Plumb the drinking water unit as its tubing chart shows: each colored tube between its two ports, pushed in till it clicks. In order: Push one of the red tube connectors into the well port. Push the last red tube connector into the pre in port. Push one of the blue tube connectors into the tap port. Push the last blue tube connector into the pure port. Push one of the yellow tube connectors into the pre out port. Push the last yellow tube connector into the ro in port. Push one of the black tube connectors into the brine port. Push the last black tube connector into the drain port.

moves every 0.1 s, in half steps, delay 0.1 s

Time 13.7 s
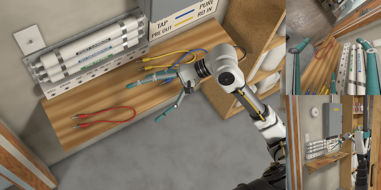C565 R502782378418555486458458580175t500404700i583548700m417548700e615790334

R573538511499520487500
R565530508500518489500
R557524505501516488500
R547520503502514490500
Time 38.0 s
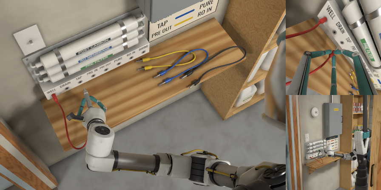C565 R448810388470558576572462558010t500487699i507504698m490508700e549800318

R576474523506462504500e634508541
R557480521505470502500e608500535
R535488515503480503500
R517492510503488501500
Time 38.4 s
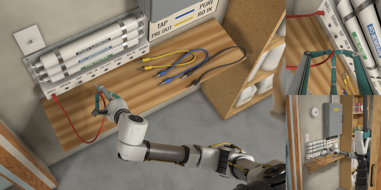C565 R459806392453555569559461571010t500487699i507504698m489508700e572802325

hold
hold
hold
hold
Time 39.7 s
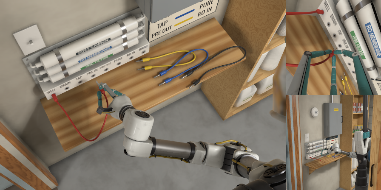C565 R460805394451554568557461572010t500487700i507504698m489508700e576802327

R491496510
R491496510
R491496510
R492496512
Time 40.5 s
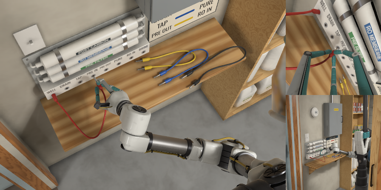C565 R458805398451554568557461572010t500487700i507504698m489508700e574801328

R495502509497500499500
R492498508497502499500
R490494507495504498500
R488494507
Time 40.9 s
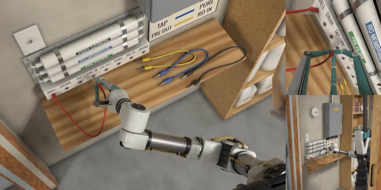C565 R457806400451555568557461573010t500487699i507503698m489508700e573800329

R488494507497504497500e480490513
R491496509497504497500
R492494508
hold
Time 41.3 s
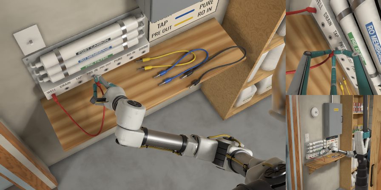C565 R455806401454557568558462572010t500487699i506503698m489508700e569799331

R497498503t500507498i498499499m508495497
Ri497499499
Rm509494496
hold
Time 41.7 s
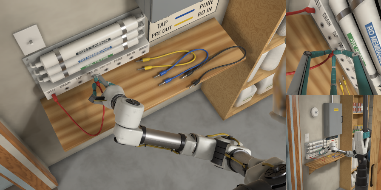C565 R455805402454558567558462572009t500487699i506503697m489508700e568798331

R499498498
hold
hold
hold
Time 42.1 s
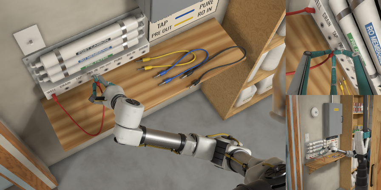C565 R455805402454558567558462572009t500487699i506503697m490508699e568798331

R499498498
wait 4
R500498500496500506500t500504499i499499500m504496499
R501500502493500514500t500501500i499500500m501500500
R503500503489502529500t500499500i501501500m499500500
R508502503487504541500t500498500i502501500m499501500
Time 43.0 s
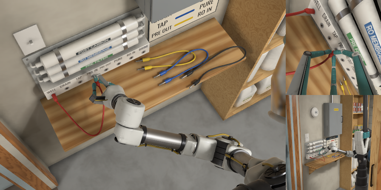C565 R455805402453558566559465573010t500486699i506503698m489508700e569799331

R511506495492506552500t500498500i503502500m498501500
R514510487500510559500t500497500i503502500m497501500e556544414
R515516476510516557500m497501500e542548383
R516518467519520548500e520548362
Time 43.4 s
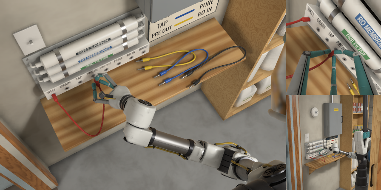C565 R456806402441548565568486572015t500483700i508504698m487509700e576804322

R512518464525520537500i502501500
R507514466528520525500
R503510477524514515500i504502501
R498506486517510510500t500503500i501501502m502497500
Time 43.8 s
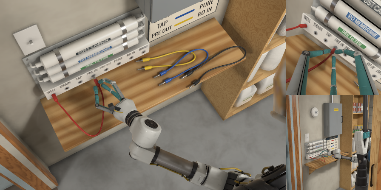C565 R458807399440526576578496563019t500482699i511506698m485510700e577811301

Rt500505500i499500502m504496500
R497500497t500505500i497499501m505496500
R497500499t500505500i496498500m505497500
R496498502t500501500i499499500m502499500
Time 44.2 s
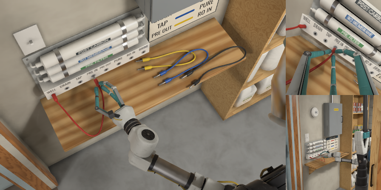C565 R458808397442518580580495559013t500486699i511506700m489506700e574812293

Rt500506498i492495497m508496497
R497496503t500512495i485491493m515492493
R495496504t500512496m514492494
R494494507t500509497i489494496m510494496
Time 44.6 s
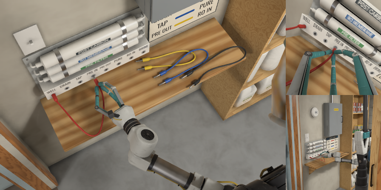C565 R458808398443518580581495559005t500489699i507504699m494504699e574812293

R493496510t500509497i488493495m511493495
R490496513t500510497i487492495m512492495
R489496516t500512496i486491494m514492494
R489496516t500513496i484490493m515491493
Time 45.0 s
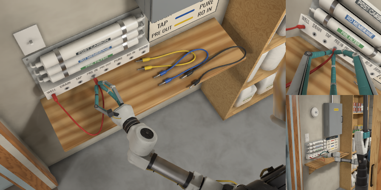C565 R457807399443518580581495559005t500490698i507505699m494504698e573811294

R488496518t500514495i483490492m516490492
R486498524t500515495i482489492m518489492
R485498526t500516494i481488491m519489491
R484498527t500517494i479487491m520488491e486494528
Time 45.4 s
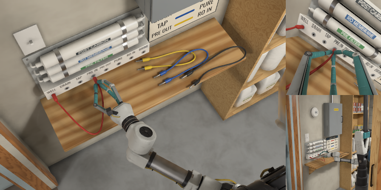C565 R456807400442518580580495559004t500490698i507505698m494504698e572811295

R486498524i478487490m521487490
R488498518
hold
R488498518
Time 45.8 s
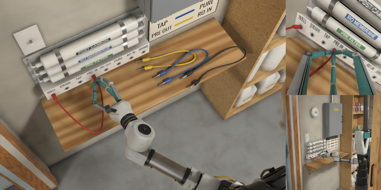C565 R455807402442518580580495559004t500490698i507505698m494504698e571811297

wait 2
R495498509t500515494i481488491m519489491
R498496501t500506497i492495496m508495496
R500494496t500495500i505502500m494503500
R503490492t500491502i510505502m490506502
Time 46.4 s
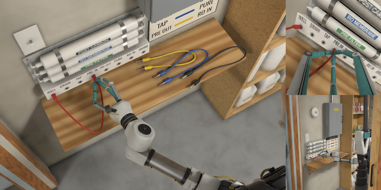C565 R455807402442518580580495559004t500490698i507505698m494504698e571811297

R507478486t500491502i511506502m489506502
R514470483501498497500
R526464489503492497500t500499500i502501500m498501500
R535468495504484494500e575494550
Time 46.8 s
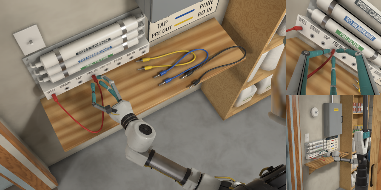C565 R456805401442518580580494559027t500480700i517510700m483510699e572811296

R551480506507476490500i499499500e613486577
R566492515507468486500e642470599
R577504521508460483500e663450612
R581508525510456483500e673428618
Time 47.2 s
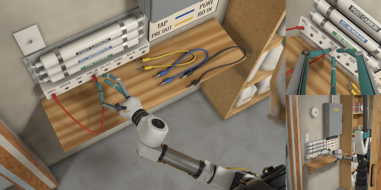C565 R463801401435518573573489568026t500480699i517509699m483510699e587809306

R584514526510454483500e671406619
R584514526510454483500
R585516528510454483500
R583514529509454481500
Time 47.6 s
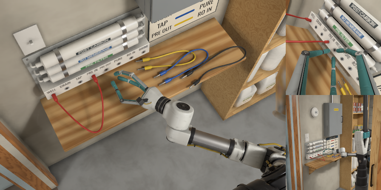C565 R475804405420522557553479582026t500481699i517509699m483510699e614797324

R583514529509454481500
R584514531509454481500
R585514530510454483500
R586514532510454483500
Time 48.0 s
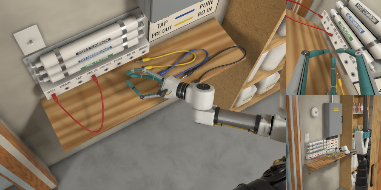C565 R488807408411528536528469591026t500481699i517509699m483510699e632775340

R586514532510454483500e527378565
R584514533509456481500e509400555
R584514531509454481500
R581514530509454481500
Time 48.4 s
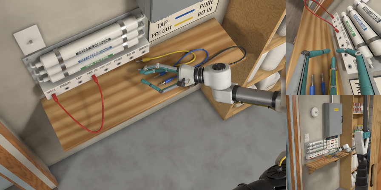C565 R501810412407535515501462593026t500481699i517509699m483510699e637755351

R580514528509454481500
R578514527509454481500
R578512527508454479500
R576512528509454481500
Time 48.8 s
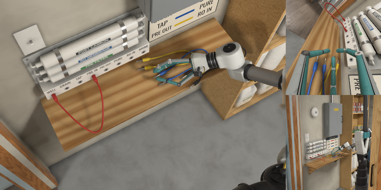C565 R514814416410544494474459587026t500481699i517509699m483510699e635747357

R572514525509456481500
R564514522510458483500
R553514516508464483500
R538510512505472487500
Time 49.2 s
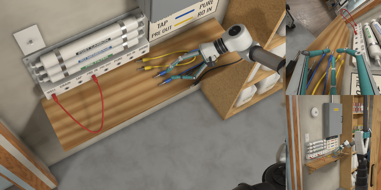C565 R527817420419553476450458576026t500481699i517509699m483510699e627745363

R521508504503482492500
R509504500502490495500
R503502497
hold
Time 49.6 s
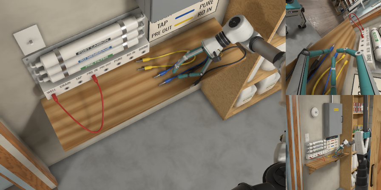C565 R532820421425558467439459568026t500481699i517509699m483510699e620745366

R498498496
hold
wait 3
R498496495
hold
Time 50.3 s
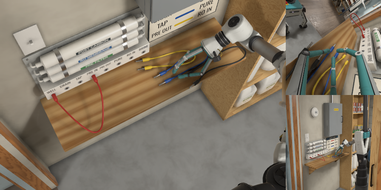C565 R532820421426559467438460567026t500481699i517509699m483510699e620745367

hold
hold
R492500492500498500500
R484506489500496500500
R470514482500494500500
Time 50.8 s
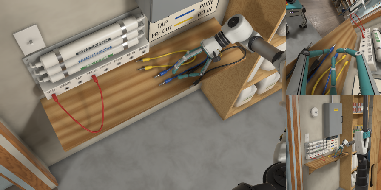C565 R532820420426559467438460567026t500481699i517509699m483510699e620745366

R462522479502494499500
R462526479502494499500
R468528481
R479524487
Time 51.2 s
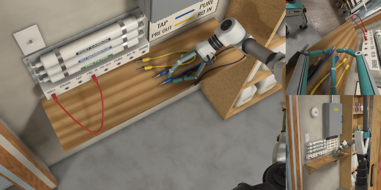C565 R526824418427559464435459565026t500481699i517509699m483510699e616747367

R487518490500498500500
hold
R496504495t500503500i497499500m502499500
R498504496t500505500i496498500m506496500
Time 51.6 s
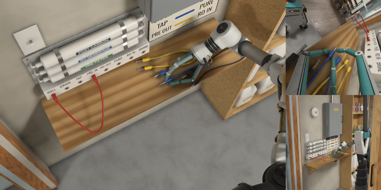C565 R524827417428559463435459564026t500481699i516509699m483510699e614749367

R498504496i496498500m508495500
R498504496t500504500i496497500m503497500
Rt500499500i496497500m499500500
Rt500503499i496498498m504497498
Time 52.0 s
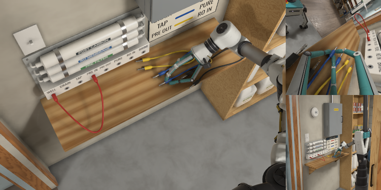C565 R524828417428559463435460564015t500486699i511506700m488508700e613750368

Rt500507498i491495496m511492496
R499502498t500508498m512492496
hold
R499496498
